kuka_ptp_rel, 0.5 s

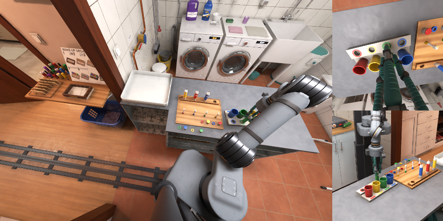R joints -15 32 52 82 -14 53 89, 634 -84 118, 0 0 -100, -87 49 0, 32. Torso joints 823. Base. Camera -5 207 840, 41 29 -87, 57 -82 0

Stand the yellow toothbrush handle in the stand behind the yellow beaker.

PTP_REL {A1 -0.55, A2 -3.17, A3 -9.23, A4 0.31, A5 -3.60, A6 11.17, A7 -3.10}
